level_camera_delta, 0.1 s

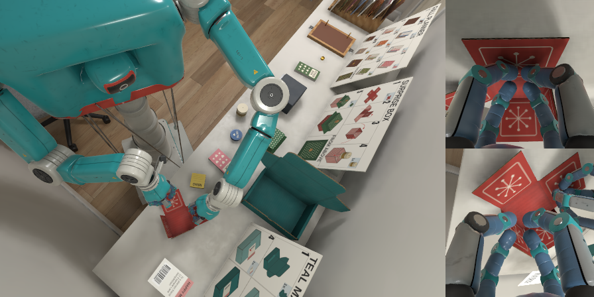R -124 758 105, 23 94 -24, 53 -33 -79, 15, tips 0 -14 123, 13 0 123, 0 14 123, -14 0 123. L -26 840 65, -43 88 -21, 86 32 -39, 12, tips 0 11 122, 12 0 122, 0 -14 123, -14 0 123. Base. Camera 856, 7 93 35, 100 -8 0

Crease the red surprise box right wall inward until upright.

R500508515494514503501i500500500m500500500r499500500 L499508502501500500515t500515506i511500504m500500500r500500500 B500500500
